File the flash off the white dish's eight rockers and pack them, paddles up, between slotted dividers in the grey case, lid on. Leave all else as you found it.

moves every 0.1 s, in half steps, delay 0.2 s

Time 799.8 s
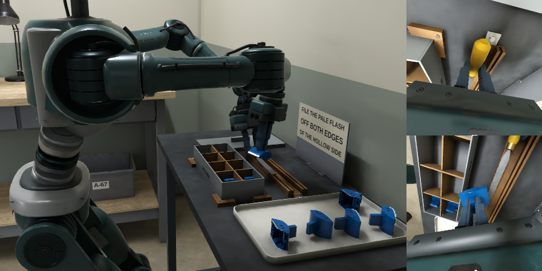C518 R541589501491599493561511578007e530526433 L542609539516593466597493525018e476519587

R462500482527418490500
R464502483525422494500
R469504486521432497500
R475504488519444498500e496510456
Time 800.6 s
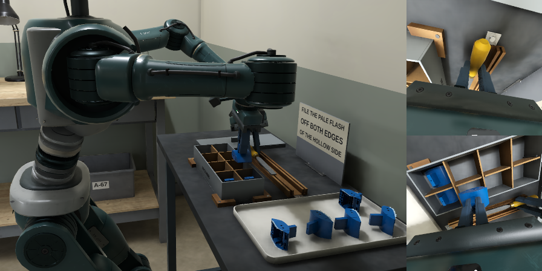C518 R529590496495598517476482596007e530529412 L542609539516593466597493525018e476518587

hold
L500508500
hold
R497506501501500498500
R496514500
R496528500503500499500
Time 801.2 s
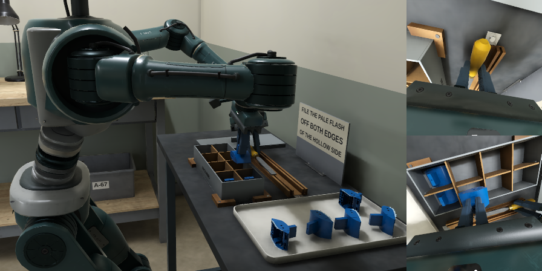C518 R529590496495598517475482595007e530529411 L542609539516593466597493525018e476518587

R497540501503500497500 L500510500
R497550501503500499500
R500552500
R502548501 L500508500
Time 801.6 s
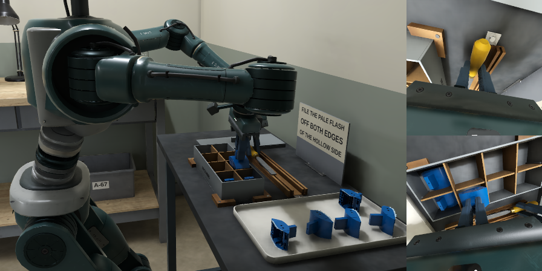C518 R528597496497598519474481595007e530533411 L542609539516593466597493525018e476518587

R502538501
R500524500
R500514500
hold
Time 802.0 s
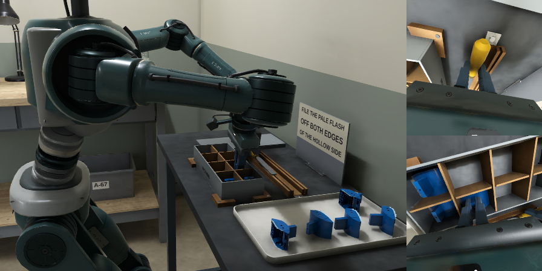C518 R528606496496598519474480595007e530537412 L542609539516593466597493525018e476518587

hold
hold
R500502500500500500510 L500510500
R500502500500500500507
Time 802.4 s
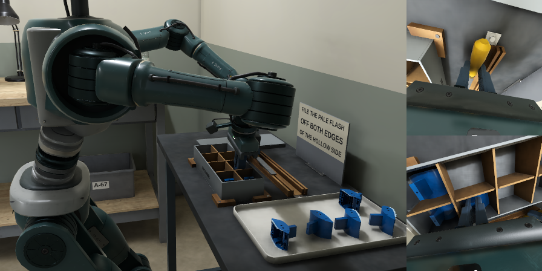C518 R528607496496598519474480595007e530538412 L542609539516593466597493525018e476518587

hold
R502500501
R503494499 L500508500
R503486499
R503470495500502500500
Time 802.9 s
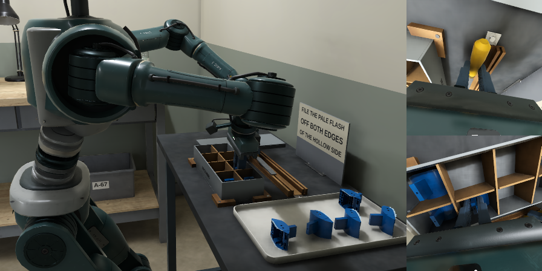C518 R528607496496598519474480595014e530537412 L542609539516593466597493525018e476518587

R504454491500506500500
R507448481498518499500
R510452469497532497500
R516464457495550496500 L500510500
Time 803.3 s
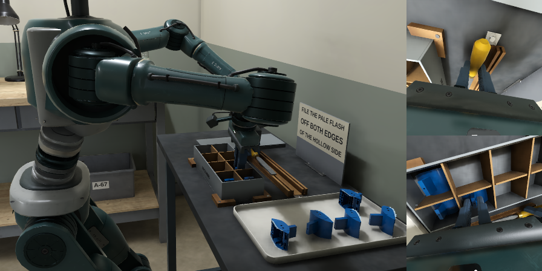C518 R528599494497598519477480595014e529533409 L542609539516593466597493525018e476518586

R521480444495570496500e491476458
R523496436494582495500e489484457
R525502432491586496500e489488466
R524506429490590498510 L500508500
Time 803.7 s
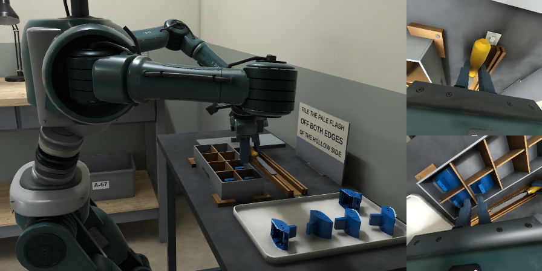C518 R532593484508598516517483597014e527528400 L542609539516593466597493525018e476519587

R525506428490590498500
R525506428490590498500 L500510500
R526506428489592499500
R526506428488592503500
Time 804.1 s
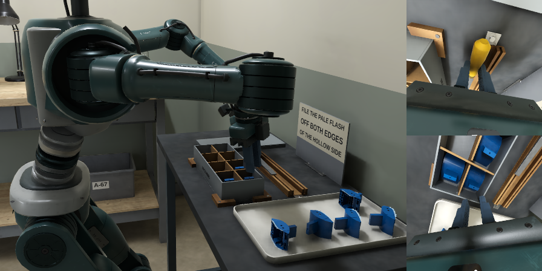C518 R536593469517598501571487569024e525528394 L542609539516593466597493525018e477518586

R525506428488592503500e490496482 L500508500e503504497
R524506429489590504500
R525504428490590507500
R524504429492590507500
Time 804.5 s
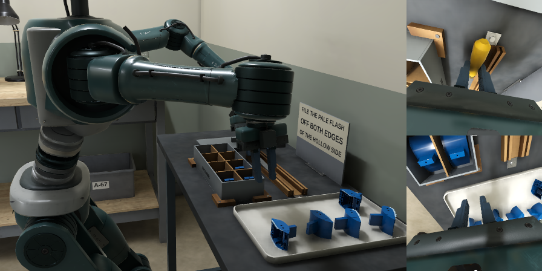C518 R541594454512598484599490511024e523528390 L542609539516593466597493525018e476519587

R526506428492590507500
R526506428493590510500
R524506429495590511500
R521506435498582510500
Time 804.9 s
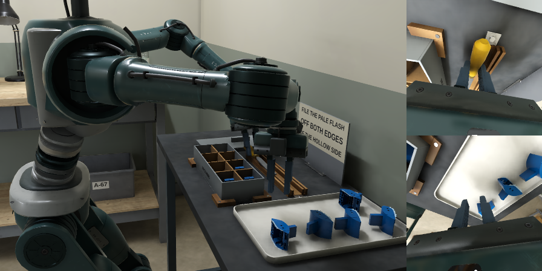C518 R547595439493597477586494449024e520530383 L542609539516593466597493525018e476518587

R521506446499568506500e483502475
R517508459499552506500e487496481
R510508474498532504500e493496490
R507506485499518502500e494500493 L500510500
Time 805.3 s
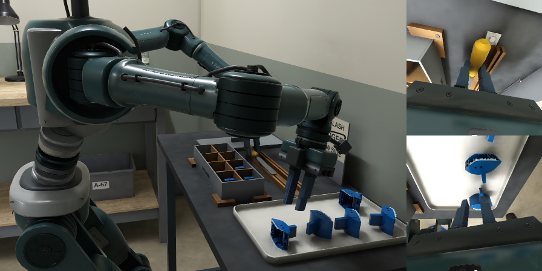C518 R551596427476596485547498412024e517530378 L542609539516593466597493525018e476519587

Re497500497
hold
hold
hold
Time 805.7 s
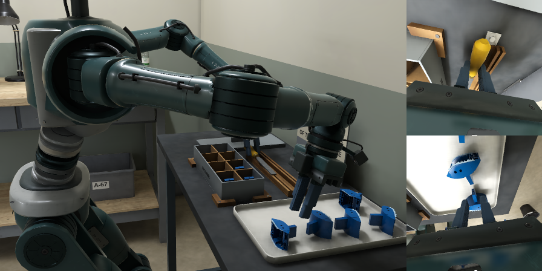C518 R552597424473595488536498407024e516530377 L542609539516593466597493525018e476519587

L500508500
hold
R502500501
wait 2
R498510499499500502495
R493524497
R487542494500500504500
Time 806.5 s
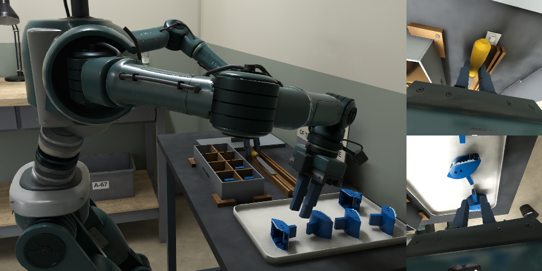C518 R552598424473595487536498407021e516530377 L542609539516593466597493525018e476519587

R485550493500500504500 L500510500
R487544494
R490532498 L500508500
R495516497
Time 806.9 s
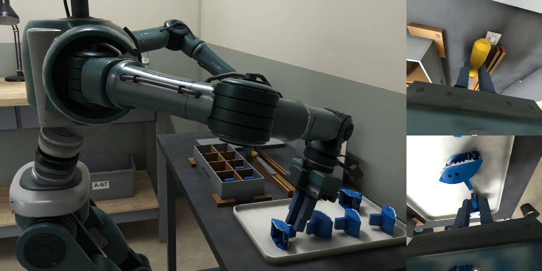C518 R549607423470595487536499407019e516534377 L542609539516593466597493525018e476519587

R498506499
hold
R502500501500500500481
L500510500
hold
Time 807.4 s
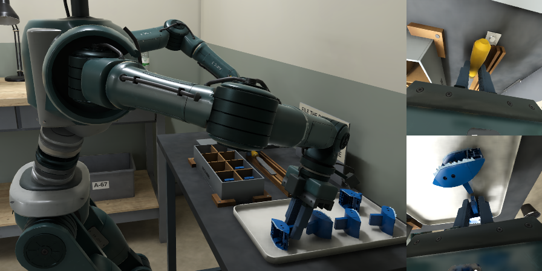C518 R548609422471595487536499407019e515535377 L542609539516593466597493525018e476519587

hold
hold
hold
hold
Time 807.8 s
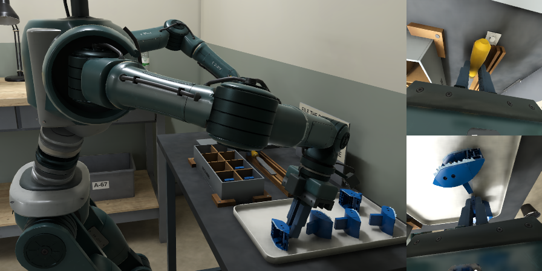C518 R548608422471595487536499407007e515534377 L542609539516593466597493525018e476519587

hold
R500490500
R502476501
R503456503500498500500
R501442507501496498500 L500508500
R502438525503486488500
R503444546506476478500
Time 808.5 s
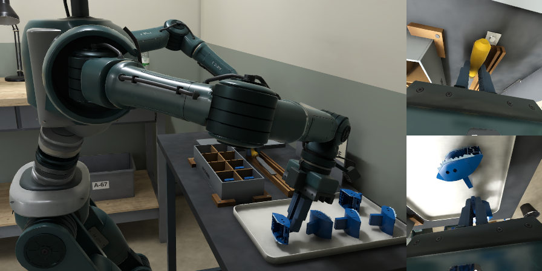C518 R548602423471595487537499407007e515532376 L542609539516593466597493525018e476519587

R504458572511462466500 L500510500
R506474593520452456500
R505488608527444451500
R504494616534440450500
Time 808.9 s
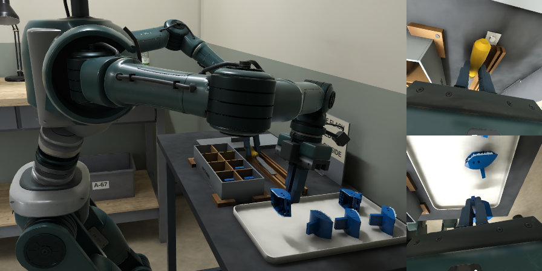C518 R548592434492599489555495417007e515528376 L542609539516593466597493525018e476519586

R501496622540436452500e497512497
R500496619544436457500e495516496
R500496619551436462500e493522492
R501498613554438470500e493528492
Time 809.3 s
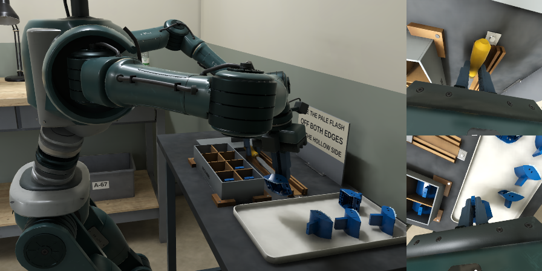C518 R549590459526595518583488446007e515531376 L542609539516593466597493525018e477518586

R500498610557438476500 L500508500
R501498604559440483500
R504498583552452489500e511522518
R510498564541464492500e511534523
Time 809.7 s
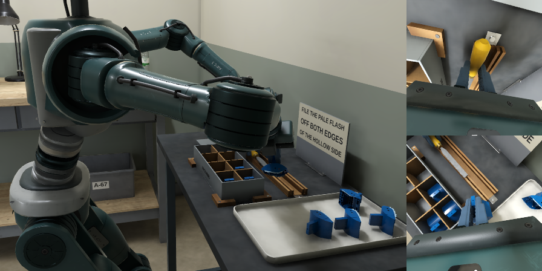C518 R548590482524574563597483482007e515537377 L542609539516593466597493525018e476518586

R511500552533470495500e504568526
R507504552531470499500e494600532
R506512558536466499500
R505522560539462501500
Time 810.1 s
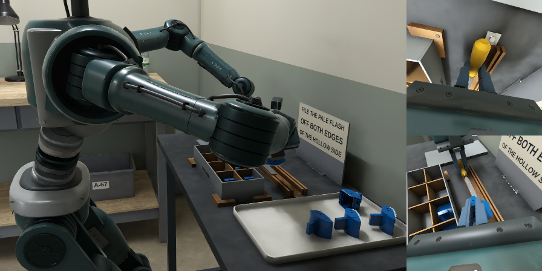C518 R549589496505551586598481505007e516550383 L542609539516593466597493525018e476518587

R504530548532470502500
R503532532522480501500
R501530516511490501500
R502524505
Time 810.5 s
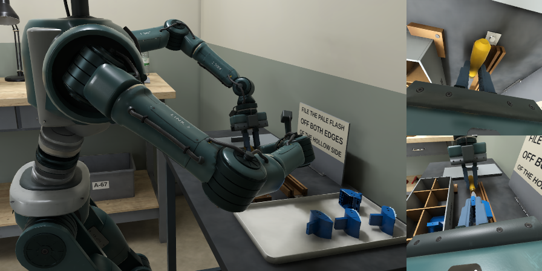C518 R549594507483529594595479524007e514569397 L542609539515593466597493525018e476518586

R502514501
hold
hold
hold
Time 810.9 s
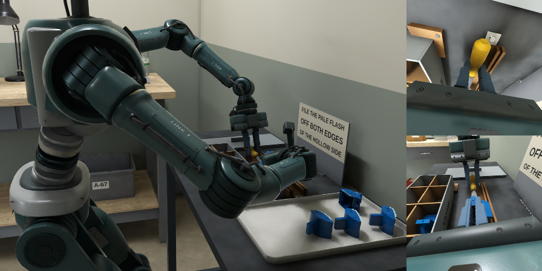C518 R549598509480526595594479526007e513571399 L542609539516593466597493525018e476518586

hold
R501504498
R501508498
R501512498
R502512501
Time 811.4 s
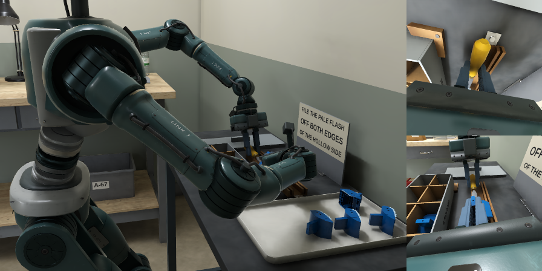C518 R549598508480526594594479526007e513571399 L542609539516593466597493525018e477518586

R501510503
R500500500
L500510500
hold
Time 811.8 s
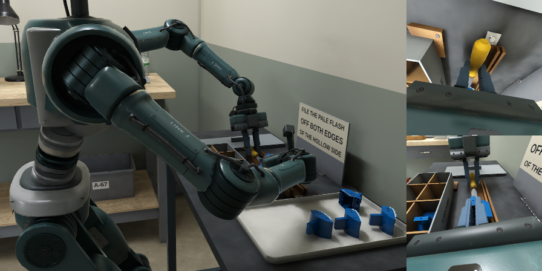C518 R549599508480526594594479526007e513572399 L542609539516593466597493525018e477518586

hold
hold
hold
R501502503500500500514
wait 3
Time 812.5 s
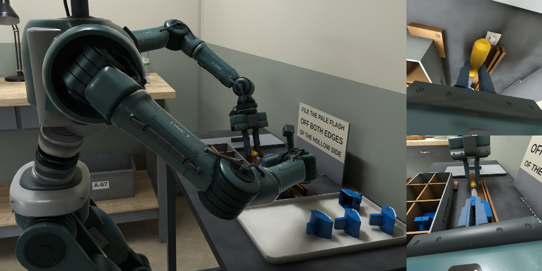C518 R549599509480526594594479526014e513572399 L542609539516593466597493525018e477518586

R500500500498500499500
R502500501488502497500
R502502501477506494500
R502502501459510488500
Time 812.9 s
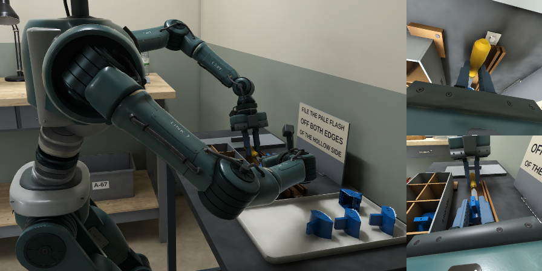C518 R549599509480527594594479526021e514570399 L542609539516593466597493525018e476518586

R500504500443512485500
R503502499435514483500
R503504497429516483500
R504508495424518483500
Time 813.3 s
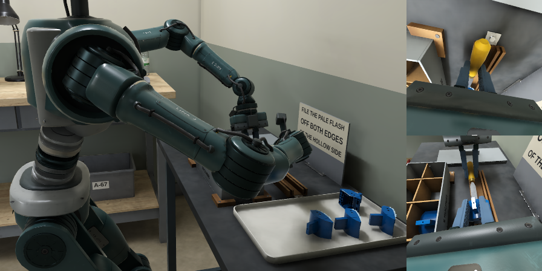C518 R549600508491558581594478526021e523551398 L542609539516593466597493525018e477518586

R506510492422520482500
R508508493427520482500
R507506494435518483500
R506502496451512486500
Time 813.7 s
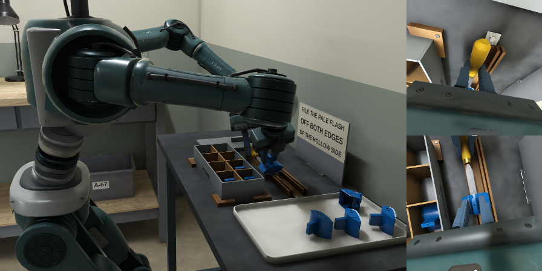C518 R550601507511591541594478525021e531530417 L542609539516593466597493525018e477518586

R503502497467508491479
R503502497484504497500
R500502500
hold
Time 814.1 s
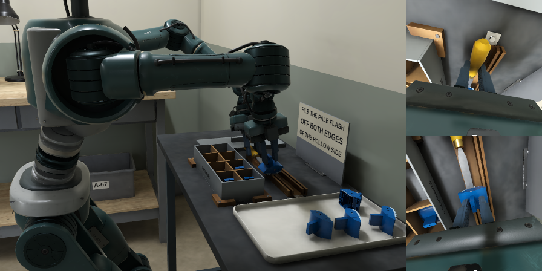C518 R552601506522597509594477524014e531525430 L542609539516593466597493525018e477518586

R499502502500500500500
hold
hold
hold
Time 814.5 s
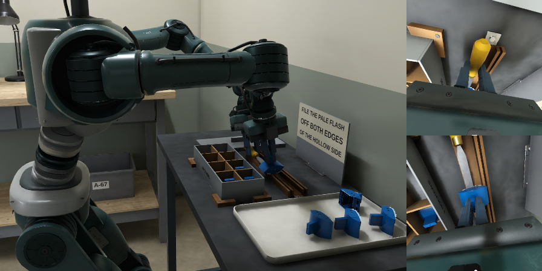C518 R552601506522597508594477524007e530525431 L542609539516593466597493525018e477518586

R500502513
R499504539502500496500
R499508559
R499510568502500496500
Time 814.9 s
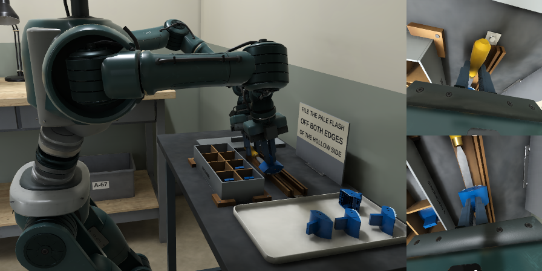C518 R552601508522597508594477524007e530525434 L542609539516593466597493525018e476519586

R502508543502500496500
R510508493502500496500
R519508454503500497500
R524510434502500496500
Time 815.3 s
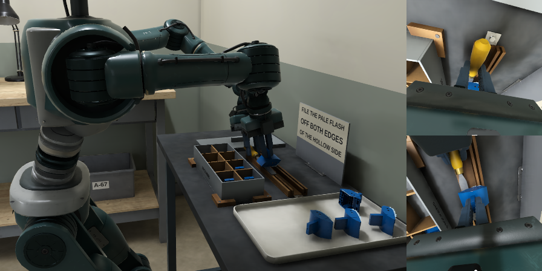C518 R551600518525596509593474524007e529526440 L542609539516593466597493525018e477518586

hold
R500506509497500501500
R489504548
R483504565499500502500
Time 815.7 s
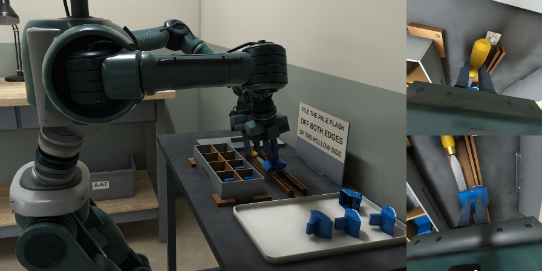C518 R555601509527596511593472523007e530526434 L542609539516593466597493525018e476519587

R487506538500500504500
R496508489
R504508449
R506510430498500504500
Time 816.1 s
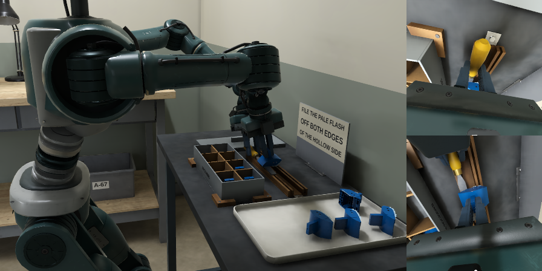C518 R552600518525596510593473524007e529527440 L542609539516593466597493525018e477518586

R500508456
R489506506
R477506545
R471504564500500504500
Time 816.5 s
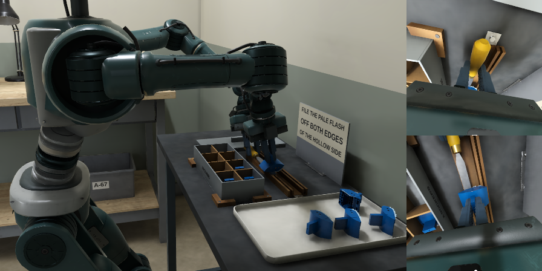C518 R552601508524597510594475524007e530526433 L542609539516593466597493525018e476519587

R478506538499500506500
R496506489499498513500
R509508451496498518500
R518508433493500519500
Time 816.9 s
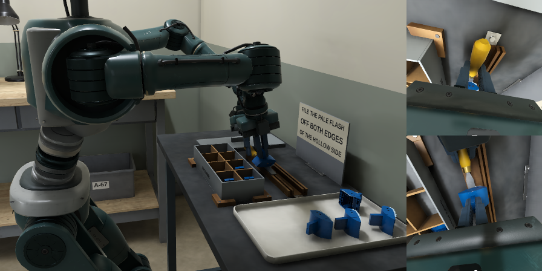C518 R548601517521597509594477524007e529527439 L542609539516593466597493525018e477519586

R512508459492500523500
R500508509490500531500
R489508548490500537500
R484508568491498538500
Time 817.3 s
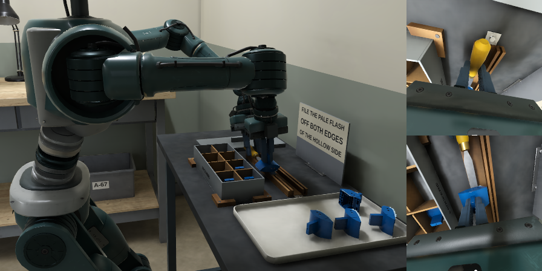C518 R550601508506600505597493525007e530529436 L542609539516593466597493525018e476519587

R489510543493496534500
R498512495494498528500
R509512456496498522500
R515512434495500520500
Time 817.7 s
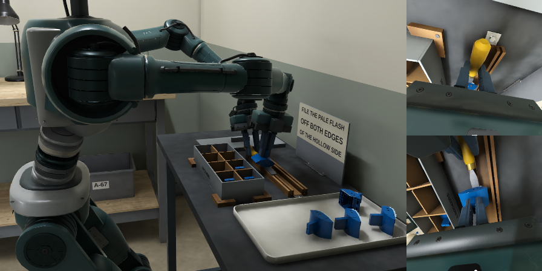C518 R548600516481598498595518525007e526534451 L542609539516593466597493525018e477518586

R511512457494500517500
R499510506495500511500
R489508548495498506500
R482508567497500505500
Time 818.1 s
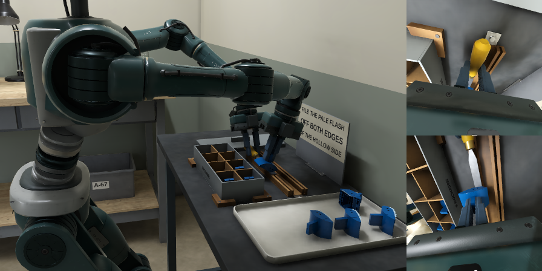C518 R550600508468595496591532525007e526537450 L542609539516593466597493525018e476519587

hold
R500508496502500496500
R512508455503500493500
R519508434503500493500
